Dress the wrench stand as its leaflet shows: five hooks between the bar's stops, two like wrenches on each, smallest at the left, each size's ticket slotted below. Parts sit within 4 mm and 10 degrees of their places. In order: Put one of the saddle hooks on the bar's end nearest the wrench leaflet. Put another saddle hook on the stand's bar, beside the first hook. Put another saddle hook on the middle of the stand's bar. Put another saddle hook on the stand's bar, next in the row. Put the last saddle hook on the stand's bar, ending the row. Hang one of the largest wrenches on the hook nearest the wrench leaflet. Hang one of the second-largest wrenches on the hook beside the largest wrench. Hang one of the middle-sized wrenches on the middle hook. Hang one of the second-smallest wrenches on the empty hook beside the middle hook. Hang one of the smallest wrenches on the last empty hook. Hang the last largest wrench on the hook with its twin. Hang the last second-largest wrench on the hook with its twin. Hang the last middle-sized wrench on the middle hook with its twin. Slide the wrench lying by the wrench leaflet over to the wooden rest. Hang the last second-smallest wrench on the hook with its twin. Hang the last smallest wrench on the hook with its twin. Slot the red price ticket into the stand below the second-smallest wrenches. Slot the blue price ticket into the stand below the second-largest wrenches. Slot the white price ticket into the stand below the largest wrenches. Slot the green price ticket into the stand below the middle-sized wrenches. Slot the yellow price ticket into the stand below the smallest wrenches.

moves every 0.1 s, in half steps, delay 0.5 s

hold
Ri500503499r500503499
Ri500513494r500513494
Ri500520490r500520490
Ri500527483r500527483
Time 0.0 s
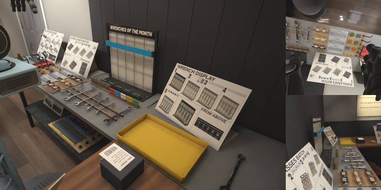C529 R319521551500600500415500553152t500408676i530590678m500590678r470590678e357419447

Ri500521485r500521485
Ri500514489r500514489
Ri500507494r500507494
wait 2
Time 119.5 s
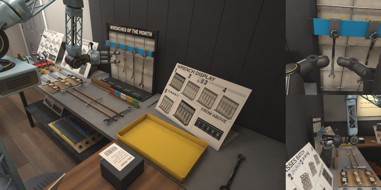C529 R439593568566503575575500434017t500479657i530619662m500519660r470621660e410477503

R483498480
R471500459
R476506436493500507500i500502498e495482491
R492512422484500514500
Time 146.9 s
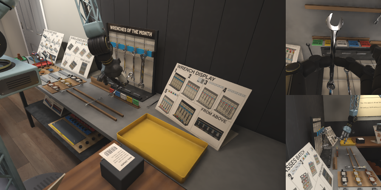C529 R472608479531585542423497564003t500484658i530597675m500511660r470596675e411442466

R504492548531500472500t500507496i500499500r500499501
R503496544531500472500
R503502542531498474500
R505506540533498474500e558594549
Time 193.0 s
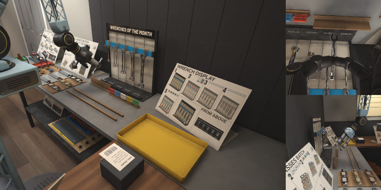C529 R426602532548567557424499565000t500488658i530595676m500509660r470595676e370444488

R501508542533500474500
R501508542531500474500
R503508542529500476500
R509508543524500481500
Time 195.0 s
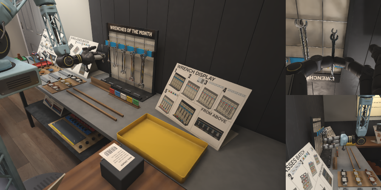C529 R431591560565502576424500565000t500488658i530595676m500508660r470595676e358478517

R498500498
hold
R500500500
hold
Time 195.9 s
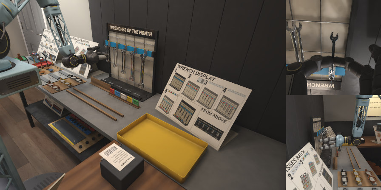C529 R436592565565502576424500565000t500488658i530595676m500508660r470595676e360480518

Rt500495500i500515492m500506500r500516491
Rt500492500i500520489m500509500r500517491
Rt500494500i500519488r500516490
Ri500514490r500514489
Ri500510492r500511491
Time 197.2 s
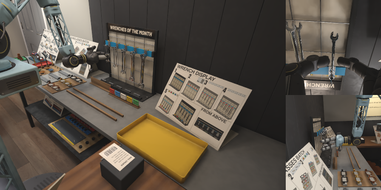C529 R436592565565502576424500565016t500480658i530624658m500519660r470624657e361479518

R471500463
R486500482
hold
hold
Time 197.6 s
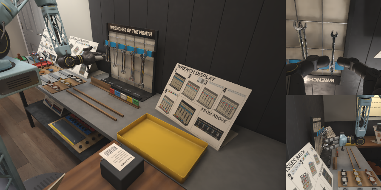C529 R429592557565503576424500565016t500479658i530625657m500519660r470624657e357479518

hold
Rt500507507i500490508m500494502r500491508
Ri500487510r500487510
Rt500507507i500487510m500494502r500487510
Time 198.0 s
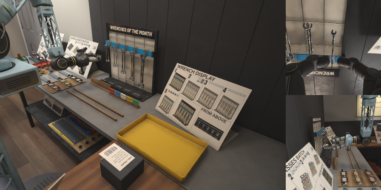C529 R424592551565503576424500565016t500479658i530625657m500519660r470624657e355479518

Rt500510503i500486509m500496502r500486509
Rt500512501i500486508m500498503r500486508
Rt500511500i500486508m500500503r500486508
Rt500507500i500485507m500502504r500485507
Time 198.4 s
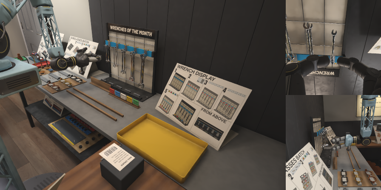C529 R424592551565502576424500565011t500482662i530620661m500516661r470620661e355480518

Ri500485506m500502503r500485506
Rt500503499i500485506m500502503r500485506
Ri500485505m500502503r500485505
Rt500502499i500484504m500502503r500484504
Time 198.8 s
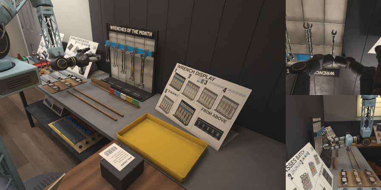C529 R424592551565502576424500565000t500492667i530602673m500513665r470602672e355480518

Rt500500501i500484504m500502503r500484504
R500500498500500502500t500498503i500484503m500503503r500484503
R501504490502504514500t500496505i500484502m500503503r500484502
R506508481503508526500t500495505i500484502m500504503r500484502
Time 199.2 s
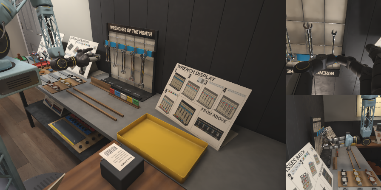C529 R424592551565502576424500565000t500495668i530584680m500516669r470584680e355480518

R509512473502510536500i500484501m500504503r500484501
R510514470503510542500i500487500m500504503r500486500
R510516469503510544500m500504503
R512516468503512544500i500494499r500493499
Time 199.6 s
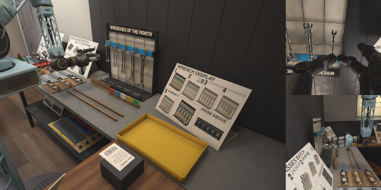C529 R424593550565503576424499565002t500494671i530564685m500520673r470565685e356478517

R512516468503512544500i500495499r500495499
R512514468503512544500i500495499r500495498
R514514468503512544500i500496498r500496498
R512514468503512544500i500496498r500496498
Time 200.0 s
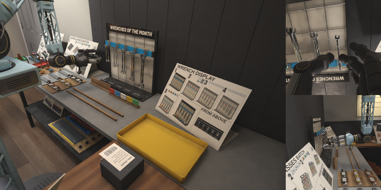C529 R426596545568518571432478570012t500490675i530546686m500525677r470546686e364469511

R514516468503512542500i500496498r500495498
R516516468503514542500i500495498r500495498
R520516469501516540500i500495498r500495498
R522516469501516538500i500495498r500495498
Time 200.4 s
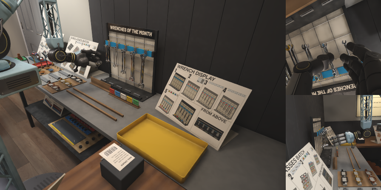C529 R428599538565536566449456574014t500490675i530540685m500527678r470539684e375458502

R523516471500518536500i500495498r500495498
R527516471498520534500i500496498r500496498
R527516472496520533500i500496498
R527516471496520531500
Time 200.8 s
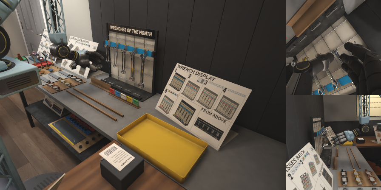C529 R431603531558553562472441576014t500490675i530534682m500527679r470533681e386451492

R529516472495520529500
R531516472495522529500
R529516472495522529500
R529516472495522527500
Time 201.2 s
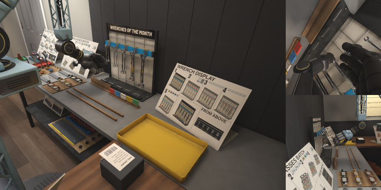C529 R436607525552566554498437578014t500490675i530528680m500527679r470527679e395445482

R529516472495522527500
R529518472495522529500
R531528472495522529500
R531540472497520527500
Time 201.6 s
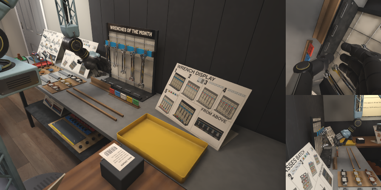C529 R441611519544578545523441578014t500490675i530527679m500527679r470527679e403443474

R520556481498514518500
R509560491499506510500
R502542498500502504500
hold
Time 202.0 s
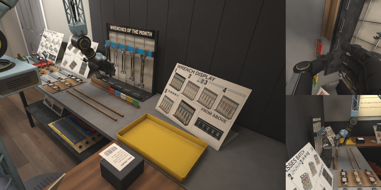C529 R447615513535587536547451573014t500490675i530527679m500527679r470527679e412443467

R500500498500500500500
hold
R500504502
R500524502
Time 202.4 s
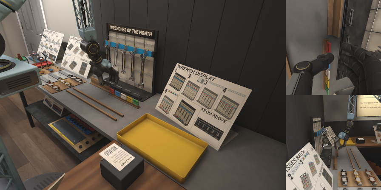C529 R450626509527591532558458570014t500490675i530527679m500527679r470527679e424451467

R500546502
R500552502
R500544500e529540519
R500524498e517522508
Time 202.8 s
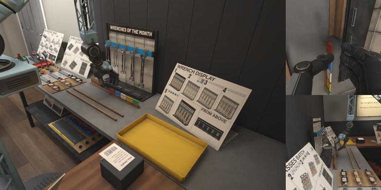C529 R450627509527591532558458569014t500490675i530527679m500527679r470527679e424451467

R500508498e506508503
hold
hold
Rt500511495m500497501
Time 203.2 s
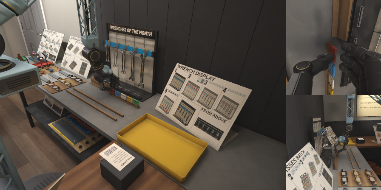C529 R451636510527591532558458569014t500490675i530527679m500527679r470527679e430460472

hold
Rt500509495
Rm500496500
Rm500496499
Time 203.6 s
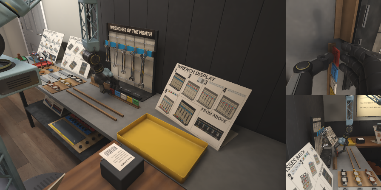C529 R450638509527591533558458569014t500490675i530527679m500527679r470527679e431461472

Rm500495500
Rt500501499m500495499
hold
hold
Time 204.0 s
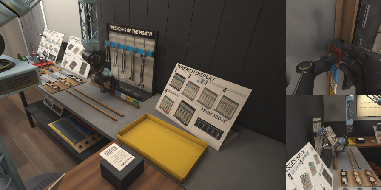C529 R450638509527591533558458569001t500500670i530527679m500524680r470527679e431461472

R500474500
R498448502t500502499
R494432517
R489438538
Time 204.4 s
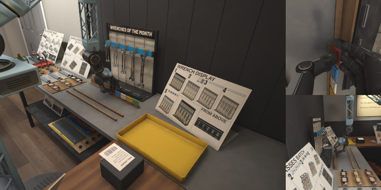C529 R451638509527591533558458569000t500500669i530527679m500522680r470527679e431461472

R481460571
R471482592
R467498605
R468506603
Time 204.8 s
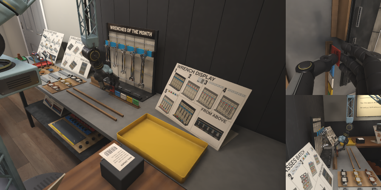C529 R450629510527590533558457569000t500500669i530527679m500522679r470527679e425453469

R481524577
R496538549
R502532520
R501512506
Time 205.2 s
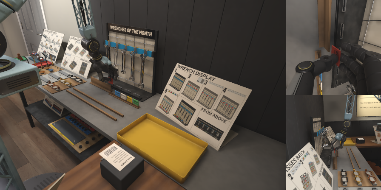C529 R445624528527591533558458569000t500500669i530527679m500522679r470527679e411450477

hold
hold
R502508502502500500500
R502516504504500500500
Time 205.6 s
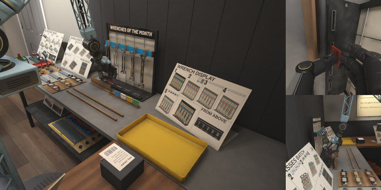C529 R443630540527591532558458570000t500500669i530527679m500522679r470527679e407457488

R502520502
R502520500
hold
R500504500
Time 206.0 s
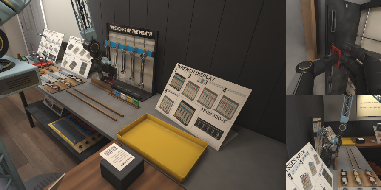C529 R443630540527591533558457569000t500500669i530527679m500522679r470527679e408457488

hold
hold
Rt500490505m500504500
hold
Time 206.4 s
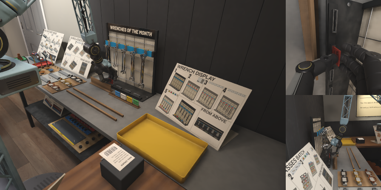C529 R443634541527590534558457569000t500500669i530527679m500522679r470527679e411460489

Rt500489505
Rt500490504
Rt500490504m500500499
Rt500490504m500499500
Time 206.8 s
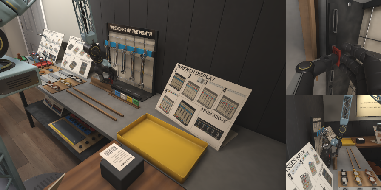C529 R443634541527590534558456569001t500498670i530527679m500522679r470527679e411460489

hold
hold
Rt500494502
Rt500495501
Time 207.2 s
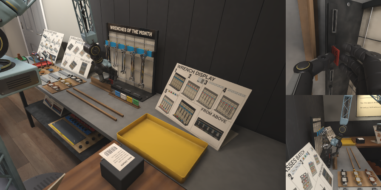C529 R444634541527590534558456569012t500490674i530527679m500525679r470527679e411460489

Rt500496500
Rt500498500
R496502497t500498500
R495484495t500498500
R493464491t500498501
R484450472t500500501
R477454448m500501499
R501474427m500502499
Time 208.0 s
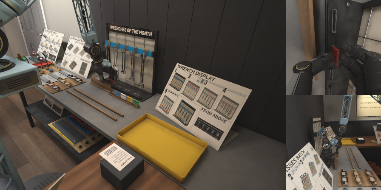C529 R444633541527590534558457569011t500490674i530527679m500525679r470527679e411460489

R534494417498500500500
R556508414e573498441
R560510416e577504436
R560512414e573506435
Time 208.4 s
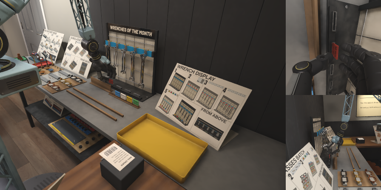C529 R440625535527590534558456569013t500489675i530527679m500525679r470527679e407452483

R558512416498500500500e567506435
R551510427e557506443
R541506442
R522504467
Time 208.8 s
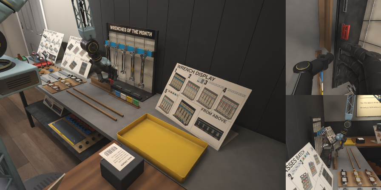C529 R449625518528590533558457569014t500489675i530527679m500526679r470527679e419450471

hold
R500500500
hold
R502504500
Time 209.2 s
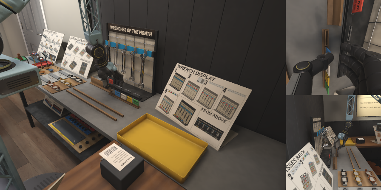C529 R460627502527590533558457569014t500489675i530527679m500526679r470527679e431451458

R502524502
R500546502
R500552500
R500542500500502500500
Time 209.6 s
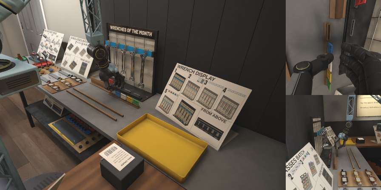C529 R461627501527590533558457569014t500489675i530527679m500526679r470527679e432451457

R500522498
hold
hold
hold
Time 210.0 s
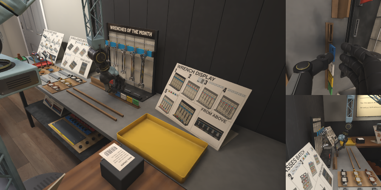C529 R461635501527591532558458570014t500489675i530527679m500527679r470527679e437458461

Rt500511495m500497501
hold
R500500500t500510495
Rt500505497m500496500
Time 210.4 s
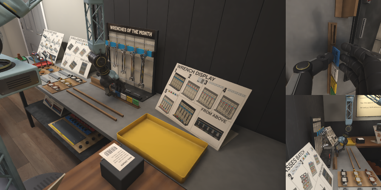C529 R461638501528591532559458569014t500489675i530527679m500527679r470527679e438461462

Rm500495500
Rt500502498m500495499
Rm500494499
Rt500502498
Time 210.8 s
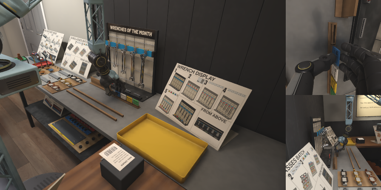C529 R461638501528591532559458569002t500498671i530527679m500524679r470527679e438461462

hold
hold
R500476500t500502499
R502450502
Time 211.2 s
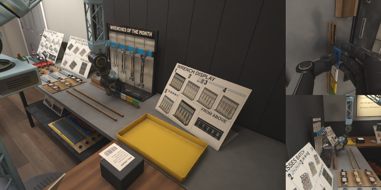C529 R461638501528591532559458569000t500500669i530527679m500522680r470527679e438461462

R511432509
R525436521
R551460540
R567488554
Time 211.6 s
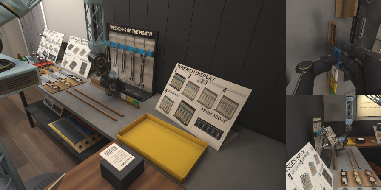C529 R461636501528591532559458569000t500500669i530527679m500521680r470527679e438459462

R558522547
R538538534
R516530516
hold
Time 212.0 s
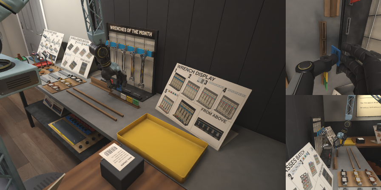C529 R467624505528590532559457569000t500500669i530527679m500521680r470527679e431450457

hold
hold
R502502502504500498500
R502506504506500497500
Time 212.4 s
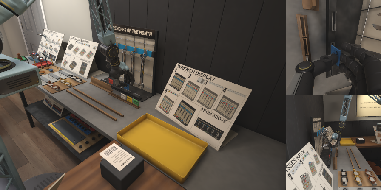C529 R476630513527591532559458569000t500500669i530527679m500521680r470527679e436457461

R502512502
R500516502
R498518502502498500500
R500516500
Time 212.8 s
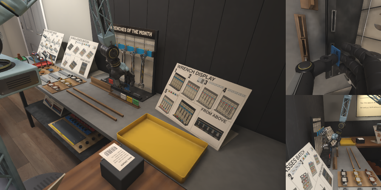C529 R476630513528590533558457569000t500500669i530527679m500521680r470527679e436457461

hold
R500502500
hold
hold
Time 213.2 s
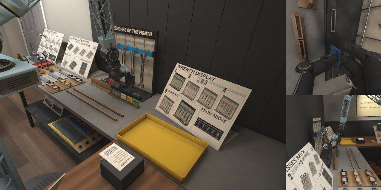C529 R476633513529589535558455568000t500500669i530527679m500521680r470527679e439460461

Rt500490505m500504500
Rm500503499
Rt500489505
Rt500493503m500503499
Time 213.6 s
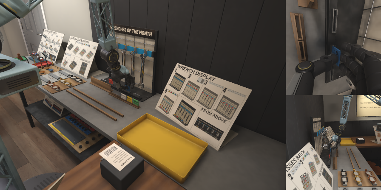C529 R476634513529589535558455568000t500500669i530527679m500521680r470527679e440461461

Rt500497502
Rt500500501
Rt500501500
hold
